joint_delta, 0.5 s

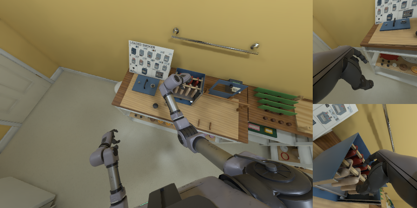R joints 22 -5 75 -55 -81 38, 542 -365 256, -22 -42 -88, 72 -68 15, 40, tips 15 9 124, 24 84 126, 5 43 73, -11 40 65, -27 38 59. L joints -22 1 114 11 -54 10, 362 237 126, 2 -27 -96, -99 -13 1, 36, tips 15 -11 124, 24 -81 126, 5 -43 74, -11 -40 66, -27 -38 59. Torso joints 708. Base. Camera 213 -19 935, 34 -12 -93, -33 -94 0

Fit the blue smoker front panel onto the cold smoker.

R500467623476426400501t500500500i500500500m500500500r500500501l500500500 L500500500500500500499t500501500i500500500m500500499r500500499l500500500 B500500500
